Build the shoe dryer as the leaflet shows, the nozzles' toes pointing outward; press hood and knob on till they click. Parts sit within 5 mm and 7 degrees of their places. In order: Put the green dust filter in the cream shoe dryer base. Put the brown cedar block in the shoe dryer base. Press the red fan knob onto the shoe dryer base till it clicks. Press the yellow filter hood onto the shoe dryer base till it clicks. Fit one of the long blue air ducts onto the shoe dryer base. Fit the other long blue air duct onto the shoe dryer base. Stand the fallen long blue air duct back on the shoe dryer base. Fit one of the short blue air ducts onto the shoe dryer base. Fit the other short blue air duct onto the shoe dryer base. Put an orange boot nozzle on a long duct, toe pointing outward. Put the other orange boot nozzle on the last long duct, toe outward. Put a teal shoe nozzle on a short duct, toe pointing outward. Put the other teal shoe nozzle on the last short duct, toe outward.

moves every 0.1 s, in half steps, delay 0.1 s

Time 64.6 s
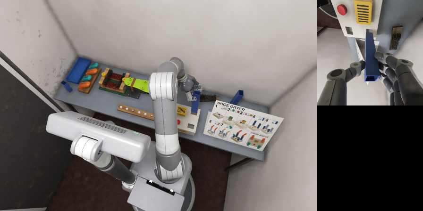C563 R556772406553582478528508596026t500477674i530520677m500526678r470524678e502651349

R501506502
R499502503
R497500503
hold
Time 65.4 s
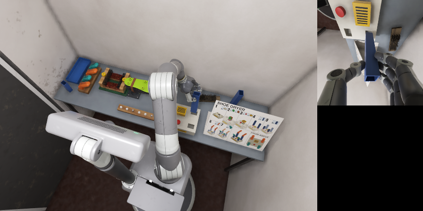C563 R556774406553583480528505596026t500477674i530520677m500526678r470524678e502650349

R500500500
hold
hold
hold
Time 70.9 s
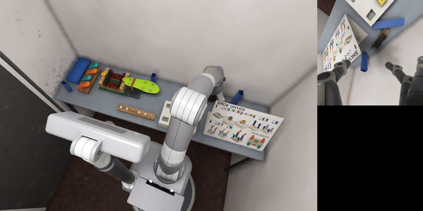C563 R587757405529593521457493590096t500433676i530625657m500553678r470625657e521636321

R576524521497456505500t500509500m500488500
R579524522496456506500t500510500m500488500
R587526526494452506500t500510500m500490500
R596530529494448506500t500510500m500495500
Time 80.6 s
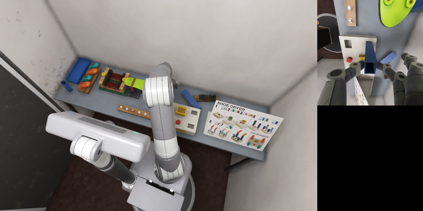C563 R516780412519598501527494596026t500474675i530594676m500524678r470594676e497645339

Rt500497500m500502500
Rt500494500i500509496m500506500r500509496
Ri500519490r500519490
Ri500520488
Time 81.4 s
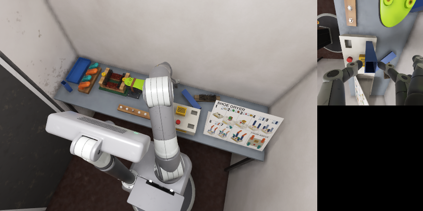C563 R516780412519598501527494596042t500466676i530618662m500532678r470618662e497644339

R518434490500504500500i500503498
R539436477500510500500
R568450458498520501500
R589468445498526501500
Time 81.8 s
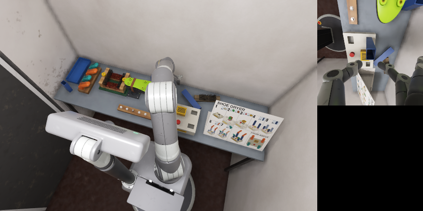C563 R520767409519598501531493595042t500466676i530625657m500532678r470624657e501639330

R600486440500530500500
R601498437500530500500
R601506437497530499500
R601510437497530499500
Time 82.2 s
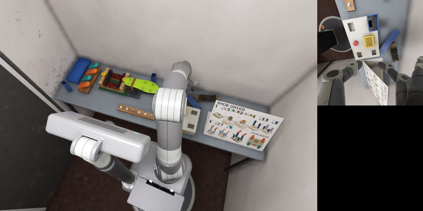C563 R541762396518598497551494586042t500466676i530625657m500532678r470624657e507636322

R600510440500528500500
R589510445500526500500
R568506458499520498500
R542504474499512498500
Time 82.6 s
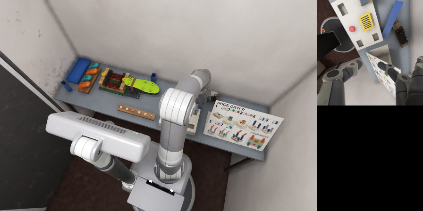C563 R563765383516598493568494573042t500466676i530625657m500532678r470624657e513635320

R515502489
hold
hold
R501500502
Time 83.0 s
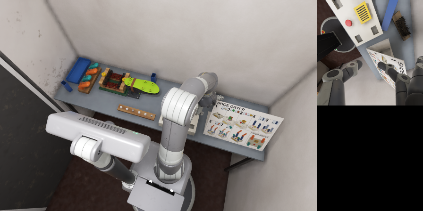C563 R568765379516598492572494569042t500466676i530625657m500532678r470624657e514635320

hold
B500500501
B500500506
B500500513
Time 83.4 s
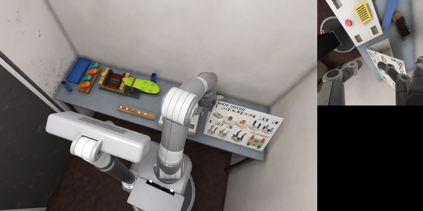C563 R568765379516598492572494570042t500466676i530625657m500532678r470624657e514635321

B500500520
R498500501 B500500527
B500500534
B500500540
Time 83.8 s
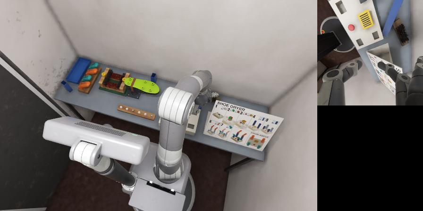C563 R561765384517598493567494574042t500466676i530625657m500532678r470624657e511635321

B500500546
B500500552
R498500500 B500500557
B500500562
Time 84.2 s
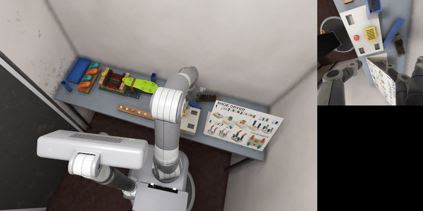C563 R544765391518598495555494583042t500466676i530625657m500532678r470624657e505636322

B500500567
B500500571
B500500575
B500500577
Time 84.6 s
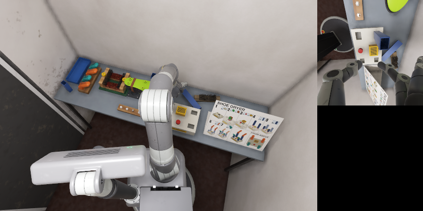C563 R519765397518598499536494593042t500466676i530625657m500532678r470624657e496636321

B500500580
B500500582
B500500582
B500500583
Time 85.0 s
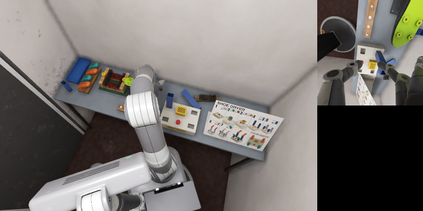C563 R489765397518598504513494599042t500466676i530625657m500532678r470624657e485636318

B500500583
B500500582
B500500581
B500500580
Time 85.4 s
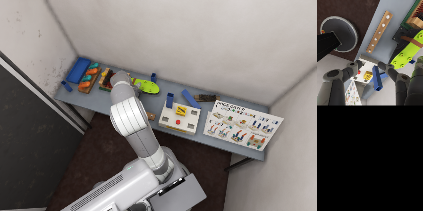C563 R459765389517598508487494599042t500466676i530625657m500532678r470624657e475636312

B500500577
B500500574
B500500570
B500500566
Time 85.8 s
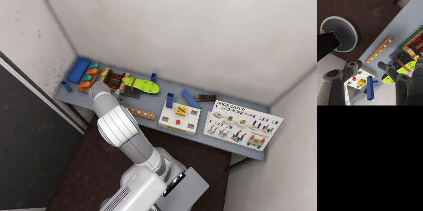C563 R434765376514598512465494593042t500466676i530625657m500532678r470624657e467636304

B500500562
B500500557
B500500551
B500500545
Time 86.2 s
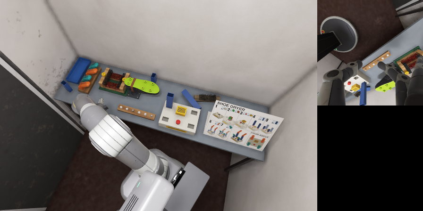C563 R417765361512598514448494585042t500466676i530625657m500532678r470624657e462636297

B500500539
B500500533
R501500502 B500500526
B500500519
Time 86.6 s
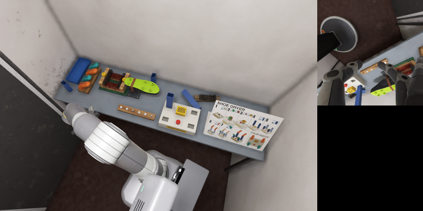C563 R407765351510598515439494579042t500466676i530625657m500532678r470624657e460636292

B500500512
R503500501
B504500501
B513500499
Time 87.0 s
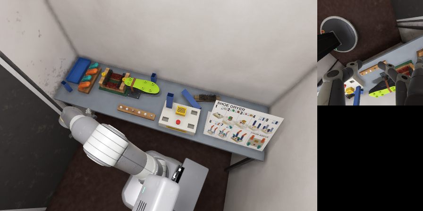C563 R405765348510598516436494577042t500466676i530625657m500532678r470624657e460635290

B524500499
R494502502 B533500499
B542500499
B549500499
